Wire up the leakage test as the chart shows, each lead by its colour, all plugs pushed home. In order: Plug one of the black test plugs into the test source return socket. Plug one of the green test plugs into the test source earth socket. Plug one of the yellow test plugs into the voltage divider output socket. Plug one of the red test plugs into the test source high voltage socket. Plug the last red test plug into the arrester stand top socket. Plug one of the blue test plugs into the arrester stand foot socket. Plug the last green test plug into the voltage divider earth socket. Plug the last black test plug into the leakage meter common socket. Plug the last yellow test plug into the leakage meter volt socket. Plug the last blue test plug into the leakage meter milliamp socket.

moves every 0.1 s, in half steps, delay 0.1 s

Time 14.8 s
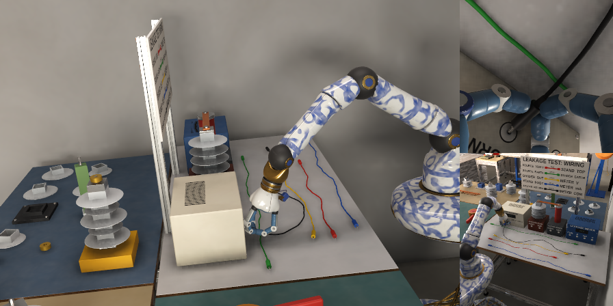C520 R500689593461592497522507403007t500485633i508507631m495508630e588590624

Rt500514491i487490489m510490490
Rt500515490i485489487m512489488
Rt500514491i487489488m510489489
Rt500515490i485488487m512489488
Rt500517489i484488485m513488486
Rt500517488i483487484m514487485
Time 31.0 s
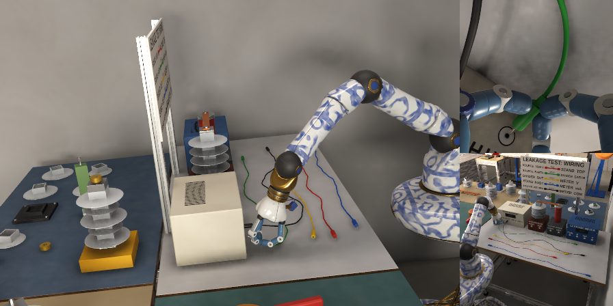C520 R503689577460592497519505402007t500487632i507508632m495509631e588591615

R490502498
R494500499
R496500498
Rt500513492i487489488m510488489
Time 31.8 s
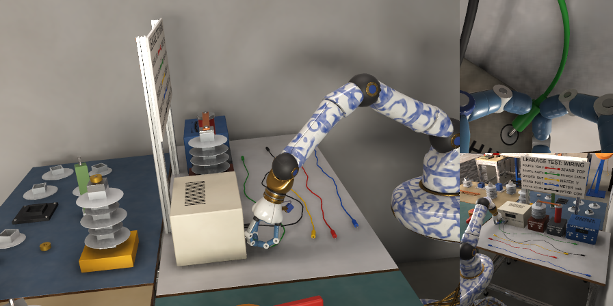C520 R500690577460591497518505402007t500487632i507508632m495509631e587593615

hold
R496500498
hold
R496498500
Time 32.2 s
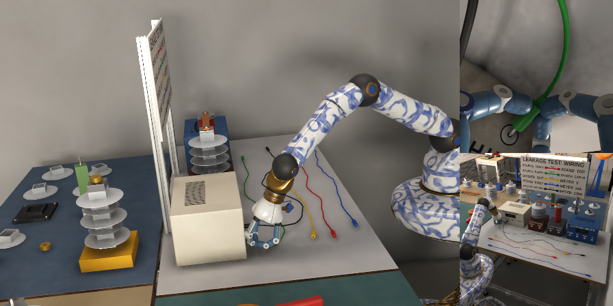C520 R500690577460592497518505402006t500487632i507508632m495509631e587594615

R496498500
hold
hold
hold
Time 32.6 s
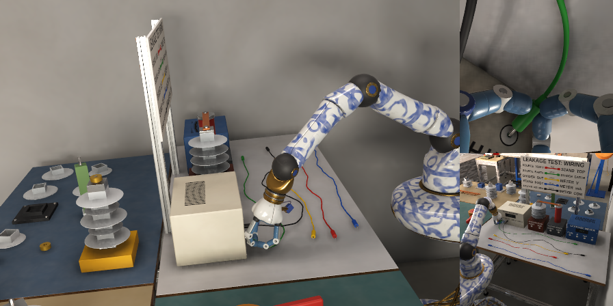C520 R500690577460591497519505402006t500487632i507508632m495509631e587594615

R497496501
R497492501499502502500
R499488502500502504500
R499484502501502507500
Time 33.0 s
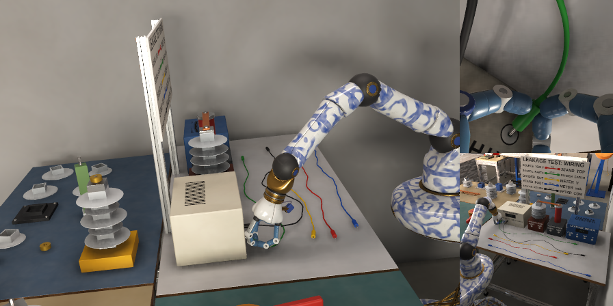C520 R500690577459591497518505402006t500487632i507508632m496509631e587593615

R497480501500502511500
R496478498499502517500t500517489i482486482m514486483
R495476498500502520500
R494478499499504522500
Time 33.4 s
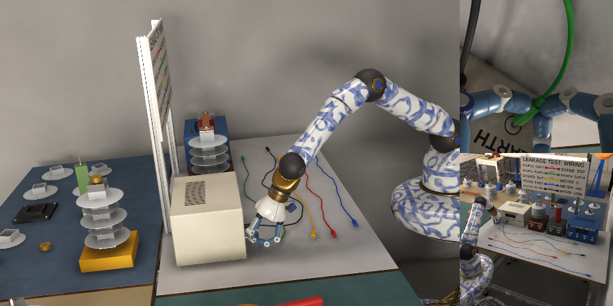C520 R501687577452587498516506401007t500486633i509507632m497509632e590590612

R492480499499504522500t500519487i480486482m513485483
R493486497499502517500
R495492498499500506500
R495498498
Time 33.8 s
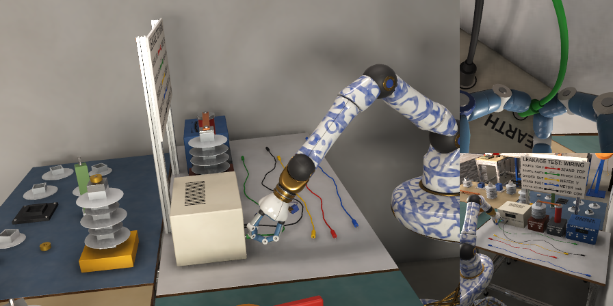C520 R500684577442581499513507401006t500485634i508506632m498508631e596586606

R494502499500500496500
R493502497
R494502499
R495500498500498500500
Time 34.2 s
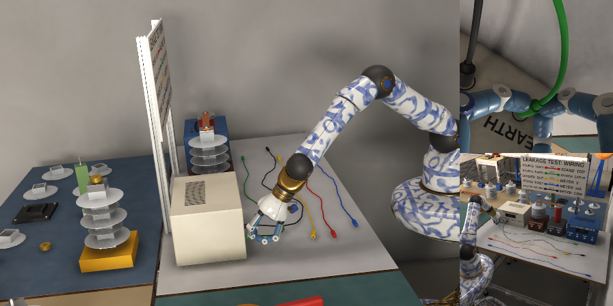C520 R500685577444583499513507401006t500486634i508506632m498508631e595587607

hold
hold
R492500499
R488500497
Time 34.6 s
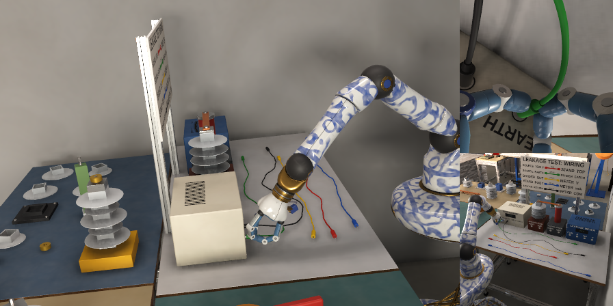C520 R500685577444583499513507401006t500486634i508506632m498509631e594587607

R485500495
R482498496
R480498496
R485500495
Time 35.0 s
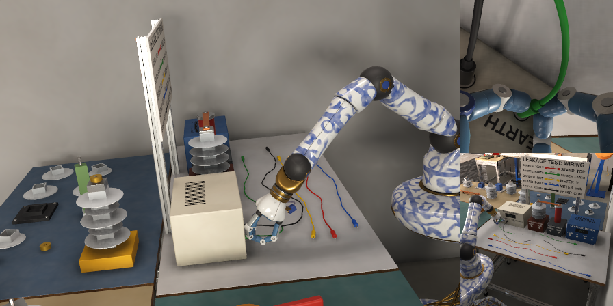C520 R499685577444583499513507401006t500486634i508506632m498508631e594588607

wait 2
R488500497
R491500496
R496500498
R501500498
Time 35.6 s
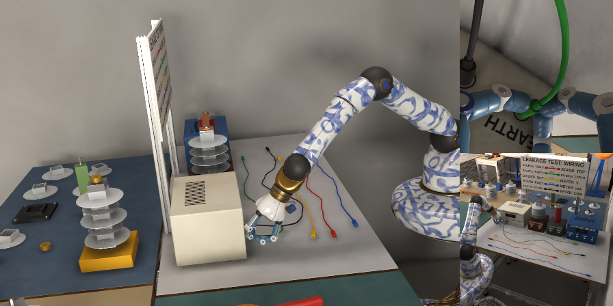C520 R498685577444583499513507401006t500485634i508506632m498508631e593588607

R503500499
R504500500
hold
Rt500518487i483488484m512486485
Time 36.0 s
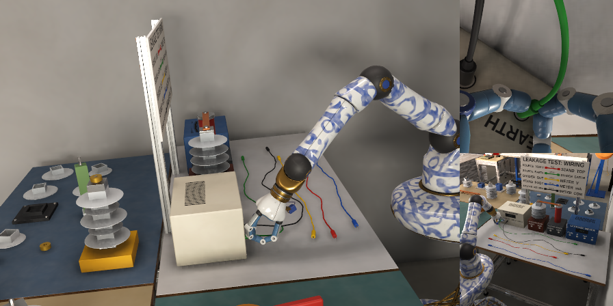C520 R499685577444583498513507401006t500486634i507506632m497508631e594587607

Rt500520486i481487482m514485483
hold
Rt500519486m514486483
Rt500513490i488491488m508490489
Rt500502496i501499497m495497497
R503500499t500493498i511504500m486502500
R503500499t500492499i513505501m484503502
Rt500493500i513505502m485504503
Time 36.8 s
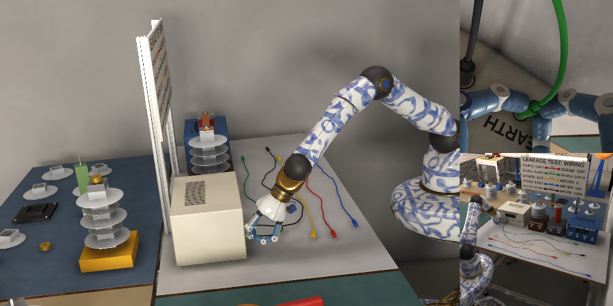C520 R499685577444583498514507401010t500483633i509507630m493509630e594587607

Rt500497500i505503501m490503502
Rm491502502
Rt500501500i499500500m491502503
Rm490502503
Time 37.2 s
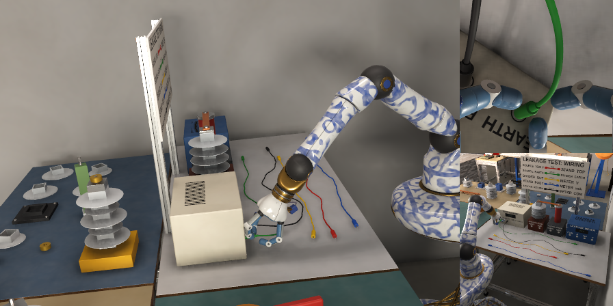C520 R500685577444582498514507401027t500477632i520512632m484511630e594587607

R496498498m490502504
Rm489501504
R496498498
R499498497m488502504
R502494496m488502505
R508486497
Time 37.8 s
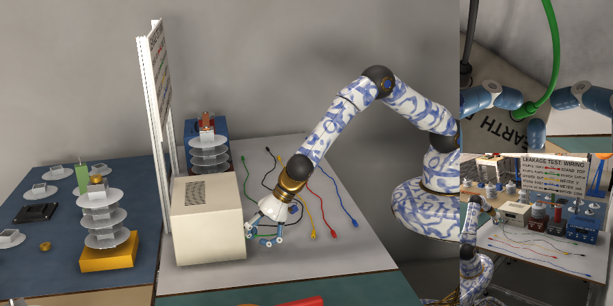C520 R500685576443582498514507401028t500478633i519511632m482510632e595587607

R513474499m490502504
R523460502
R534448502m498501500
R534450502m506499498
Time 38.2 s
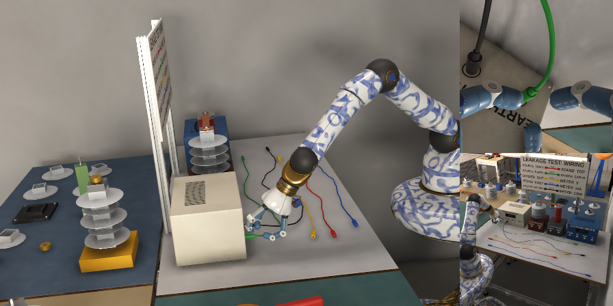C520 R504679576443582498514507401034t500478633i519511632m472512636e598583608

R526460501m508499497
R513478501m507499497
hold
hold
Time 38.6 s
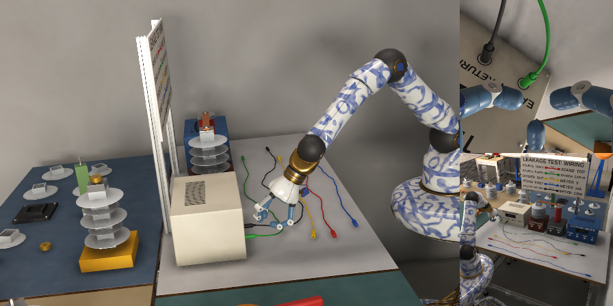C520 R509672576443582498514507401029t500478633i519511632m479512633e604576610

R500500500
B500499500
B502491500
B505477500
B508462500
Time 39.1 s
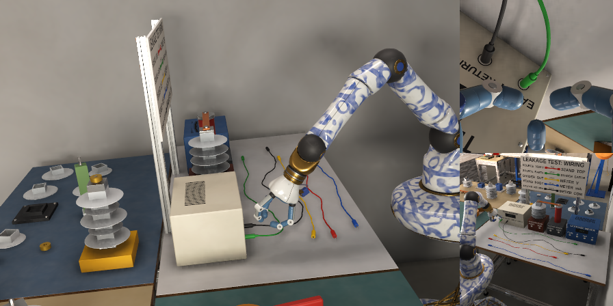C520 R509672577444583498514507401029t500478633i519511632m480512632e604576611

B509452500
B510448500
B510451499
B508459499
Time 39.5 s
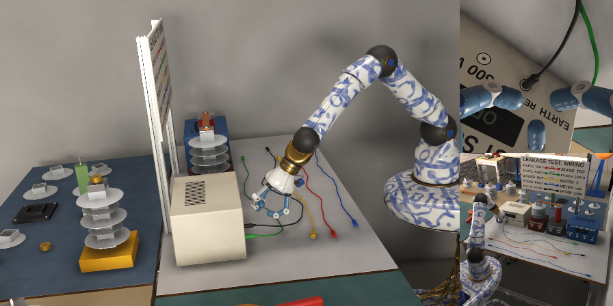C520 R507672596444583498513507401029t500478633i519511632m480512632e602576630

B505473500
hold
hold
hold
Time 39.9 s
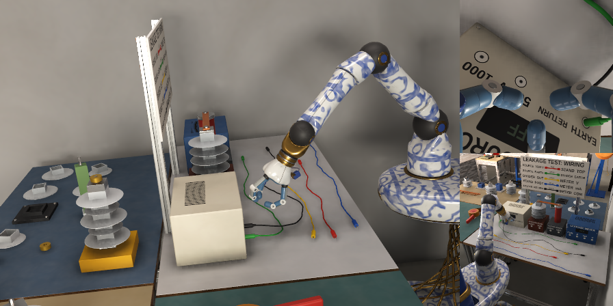C520 R506672609444583498514507401029t500478633i519511632m480512632e601576642

hold
hold
hold
R511492496499494497500t500498500i502501500m498501500
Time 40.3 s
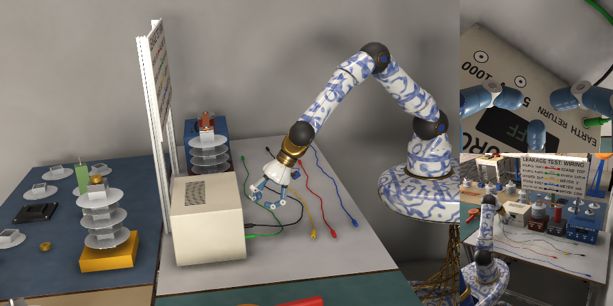C520 R506672608444583498513507401029t500478633i519511632m480512632e601576642

R521486492501484492500
R541482486502470486500t500498500
R555482479503456477500
R569486474505446474500
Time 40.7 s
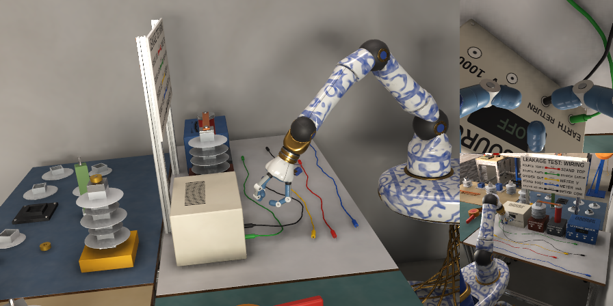C520 R511670606448585493525507403033t500476633i521512632m479512632e602574647

R575494470508442473500
R577502469512440473500
R575508470514438473500
R574514471518438475500
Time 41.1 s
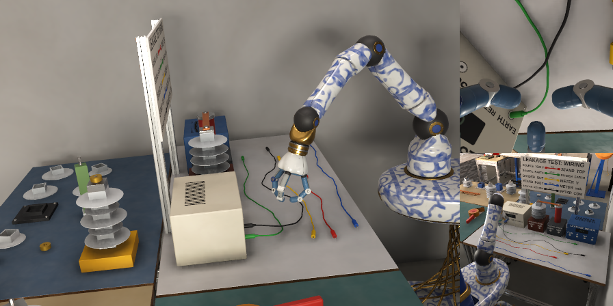C520 R527669600470594483561505421033t500475633i521512632m478512632e601574658

R574516471521440477500
R573524469522440479500
R568530471523442482500
R558536478521450487500
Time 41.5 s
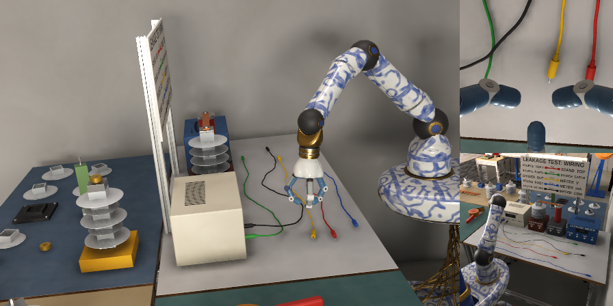C520 R542672594491599489589503455033t500475633i521512632m478512632e597577657

R547538482517462492500
R532532488509478495500
R518524495503490497500
R507512499
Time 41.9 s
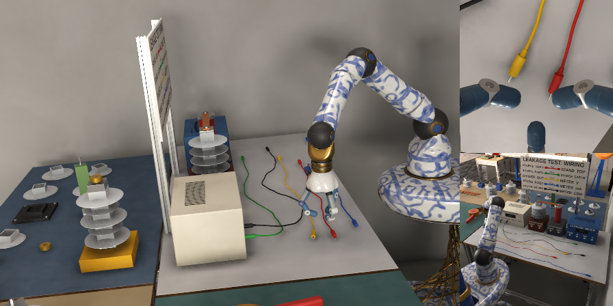C520 R553680591500600499598500482033t500475633i521512632m478512632e593581652

hold
hold
hold
R494506504
R486514507
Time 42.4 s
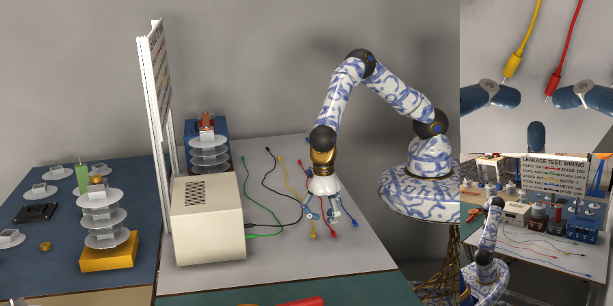C520 R554682591500600500599500483033t500475633i521512632m478512632e593582651

R477526512
R474534515500502500500
R476542514
R480544511
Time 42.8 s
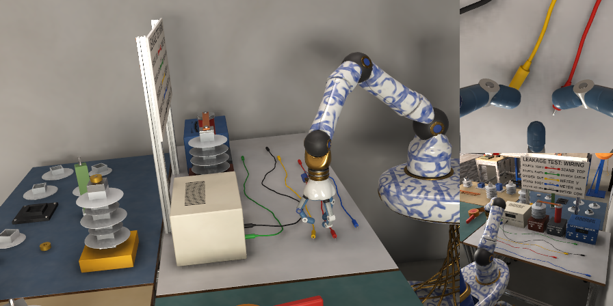C520 R550687593500600500599499483033t500475633i521512632m478512632e590585652

R488540508
R493532506
R497520503
R498510499
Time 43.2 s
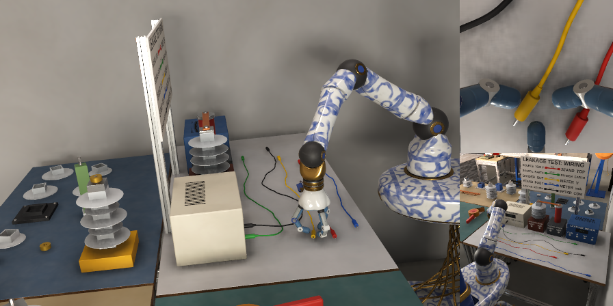C520 R546695594500600500598500482033t500475633i521512632m478512632e586590651

R500504500
hold
hold
hold
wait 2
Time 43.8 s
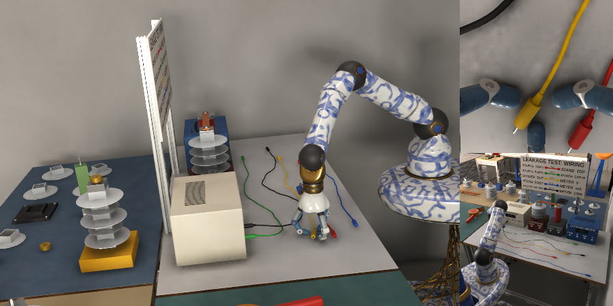C520 R546696595500600500598500482033t500476632i521512632m478512632e586590651

hold
R502500501
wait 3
R501500498t500506500i496498500m504498500
hold
R499500497500498500500i496498500m504498500
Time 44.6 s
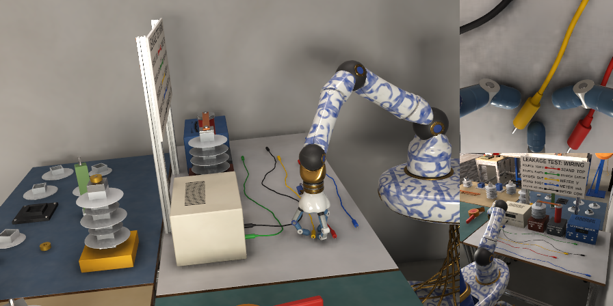C520 R546696595500600500598500482032t500477632i521512632m479512632e586590651

Rt500503500i496497500m504498500
R500500500t500503500i496497500m504498500
Ri496497500m504498500
Rt500503500i496498500m504497500
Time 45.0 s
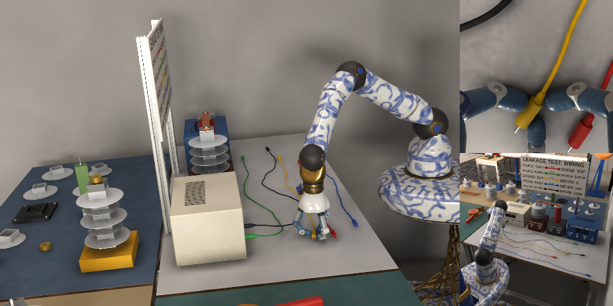C520 R546696594500600500599500483020t500482632i515509632m484510632e586591651

Rt500498500i496498500m499500500
Rt500502499i497498498m503498498
Rt500508495i490494492m511493492
Rt500514491i485491486m517490486
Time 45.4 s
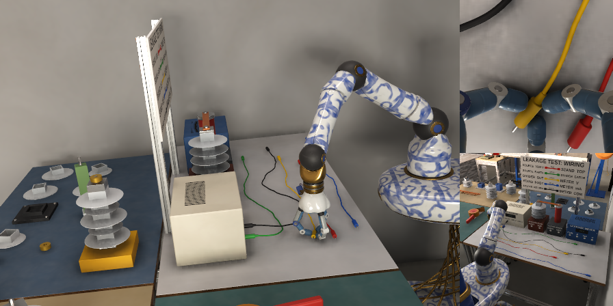C520 R546696594500600500599500483016t500482633i512507633m486509632e586591651

Rt500511493i487492490m513492491
R500496500t500511494
R500488500i490492493
R500472500
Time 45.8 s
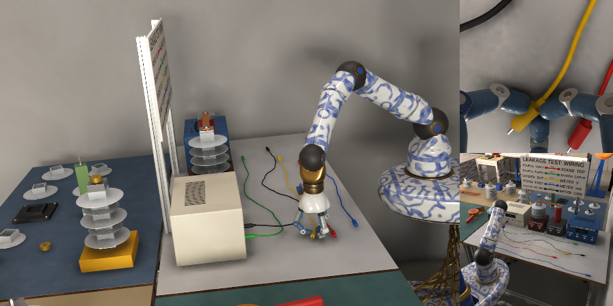C520 R546696594500600500599500483008t500485631i508507629m493507629e586590651

R500456500t500512493m508492493
R500452500
R500460500i489491491m509491492
R500478500
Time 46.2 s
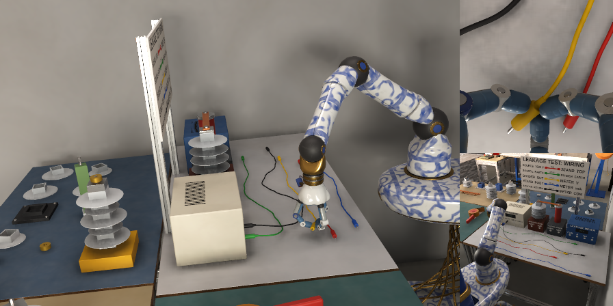C520 R546689594500600499599500483008t500485632i508507630m493508630e588587652

hold
hold
R498490514500504500500
R494478532499508502500
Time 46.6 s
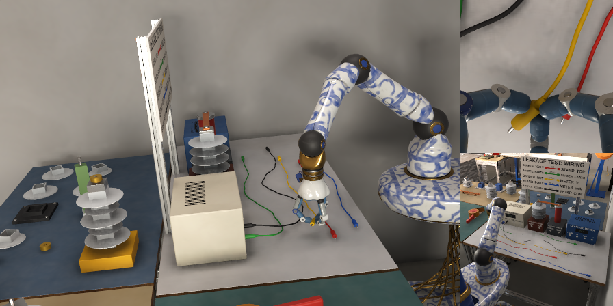C520 R546686594500600500599500483007t500485632i508507630m493507630e589586652

R488468562495516502500
R481464588492524503500
R477470610492530503500t500513492i488490490m510491491
R476478618491532505500t500512493i489491491m509491492
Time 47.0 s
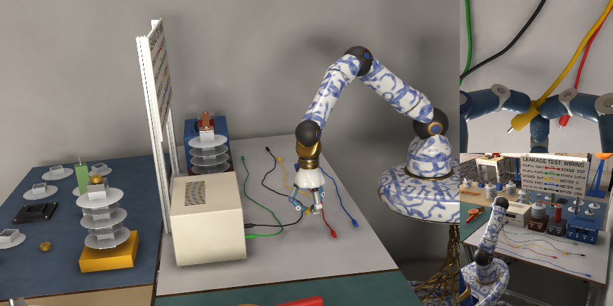C520 R544680606498600496596501473007t500485632i508507630m493507630e594580661

R472486623490534507500
R471490625490534507500
R470494622490534507500
R468496621492534508500
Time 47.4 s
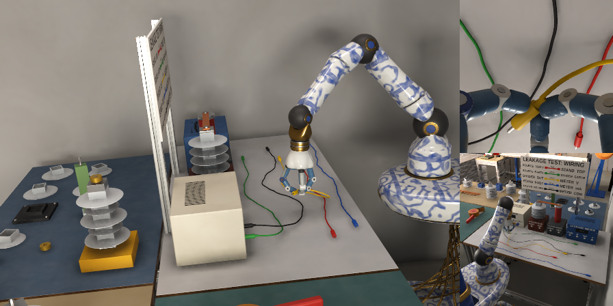C520 R538677631492599491587502450007t500485632i508507630m494507630e602574675

R468498621494534508500
R467500623494534508500
R468502621494534508500
R464506620495534511500
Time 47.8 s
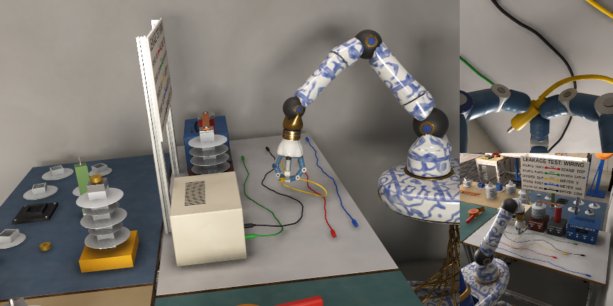C520 R531676657484598488572503430007t500485632i508507630m494507630e607573686

R463508619495534511500
R460508620495534511500t500513492i488490490m510491491
R458510619497534512500t500515491i486489488m512490489
R455514616499534513500t500516489i484488485m514488486
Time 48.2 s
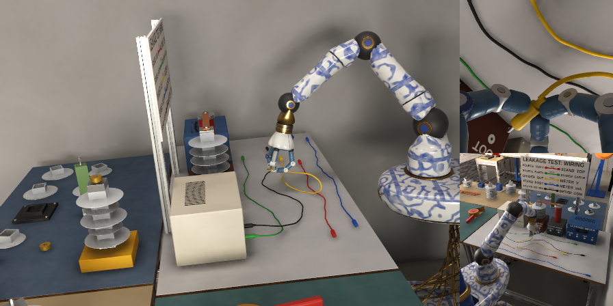C520 R523678682474596489552504415007t500485632i507507631m494507630e608576695

R452518612500532511500t500517488i483487484
R448520608500530511500m514488485
R440524600500524509500
R437528588501516507500
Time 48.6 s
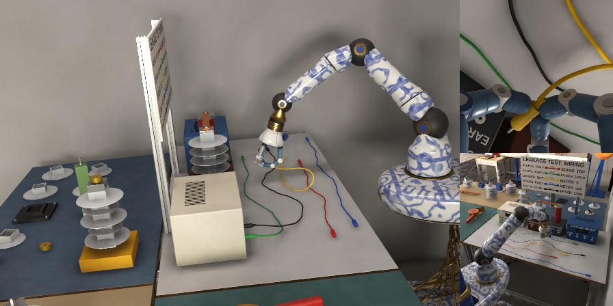C520 R512681706465594494531506405007t500486632i507507631m494507630e605583703

R440530567500510504500
R446526544
R460518522
R474512508
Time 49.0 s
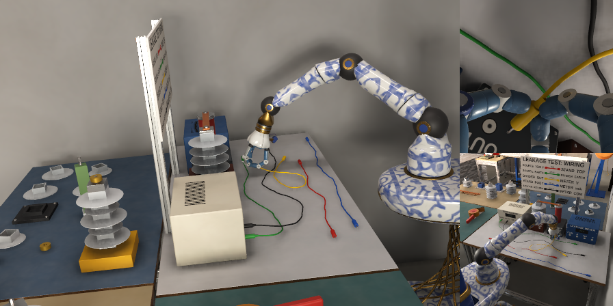C520 R500687721462593497523506403007t500486632i507507631m494507630e597597709

Rt500516490i485488487m513489488
Rt500513492i489490490m509491491
R501500498502500501500
Rm509490491
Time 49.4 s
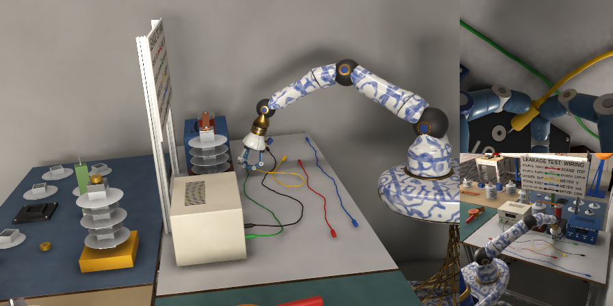C520 R497688722462592497523506403007t500486633i507507631m494508630e595600709

hold
hold
hold
hold
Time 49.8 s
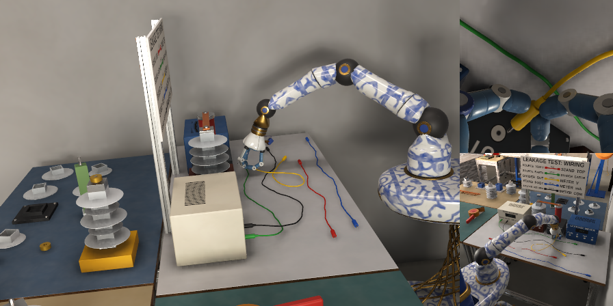C520 R497688722462592498523507403007t500485633i507507631m494508631e595600708

R494500499
R487500501
R479502502
R477502503
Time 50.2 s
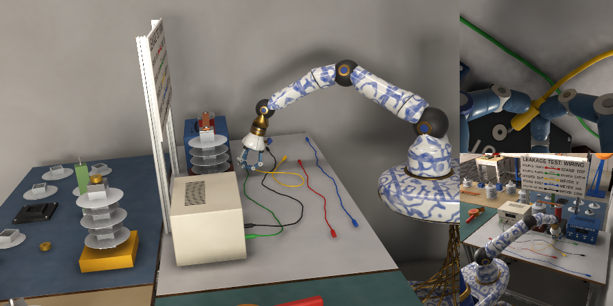C520 R496688722462592498523507403007t500485633i507507631m494508631e594601708

R480502500501500503500
R484502497
R490502498
R494502499
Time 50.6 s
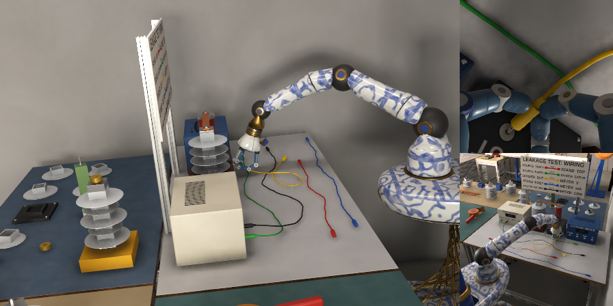C520 R492689722461592498523507403007t500485633i507507631m494508631e591604707

R496500498t500514491i487489489m510490490
Rt500515490i486488487m512489488
Rt500517489i484487485m514488486
Rt500518488i483487484m514487485
